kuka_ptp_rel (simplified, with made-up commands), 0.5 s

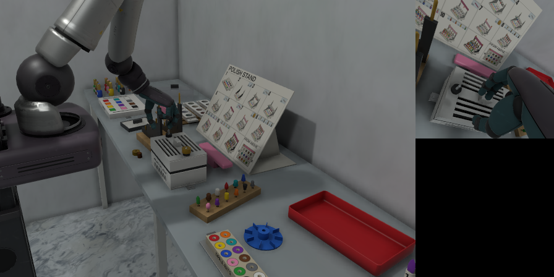R joints 4 39 50 132 79 -56 -40, 390 168 162, 0 0 -100, 96 -29 0, 34, tips 15 22 124, 24 71 125, 7 71 125, -10 40 66, -21 39 59. Torso joints 749. Base. Camera -23 -860 599, 45 80 -40, 87 -49 1

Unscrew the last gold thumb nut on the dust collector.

PTP_REL {A1 3.12, A2 -1.00, A3 -2.27, A4 -2.56, A5 10.42, A6 -3.83, A7 5.44}
GRIP(34.7)
